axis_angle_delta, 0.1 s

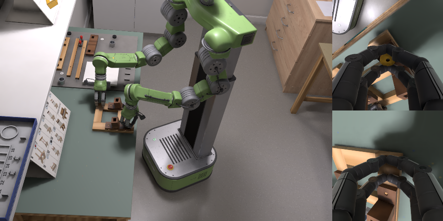R 539 -100 32, 18 37 -91, -40 -82 -41, 0, tips 18 -8 145, 18 5 144, -18 5 144, -18 -8 146. L 457 104 50, 8 -4 -100, 88 46 5, 0, tips 19 1 145, 18 -5 145, -18 -2 145, -18 4 146. Base. Camera 945 1208 1579, -36 -55 -76, -89 44 10

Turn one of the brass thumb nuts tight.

right position: 0.0 0.0 -0.3; rotation: 0.00 1.00 0.02 0.2; gripper: 0.0; thumb: 0.0 0.3 -0.1; index: 0.0 0.1 0.1; middle: 0.0 0.0 0.1; ring: 0.0 0.3 -0.1
left position: 0.0 0.0 0.0; rotation: -0.69 -0.54 0.48 0.2; thumb: -0.1 -0.4 -0.2; index: 0.0 1.2 -0.5; middle: 0.0 1.0 -0.5; ring: 0.0 -1.2 -0.6
base: 0.0 0.0 0.0
